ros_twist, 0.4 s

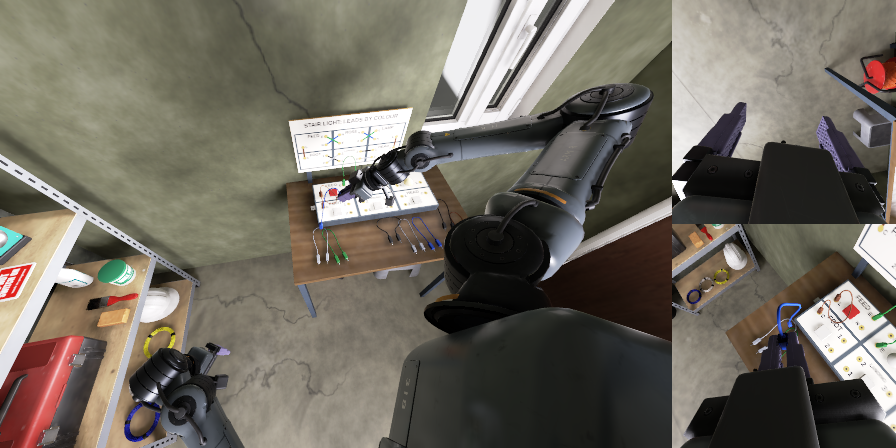R 338 -523 1094, 64 4 -76, 7 -100 0, 12. L 493 63 951, 0 0 -100, 0 -100 0, 94. Base. Head -69 57. Camera 186 -65 1669, 20 -50 -84, -93 -36 0

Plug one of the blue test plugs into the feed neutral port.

right_twist: {linear: {x: 0.001, y: -0.002, z: 0.000}, angular: {x: 0.00, y: 0.00, z: 0.00}}
right_gripper: {position: 0.000}
left_twist: {linear: {x: 0.000, y: 0.000, z: 0.000}, angular: {x: 0.00, y: 0.00, z: 0.00}}
left_gripper: {position: 0.094}
cmd_vel: {linear: {x: -0.140, y: -0.079}, angular: {z: 0.147}}
head: {pan: 0.00, tilt: 0.00}
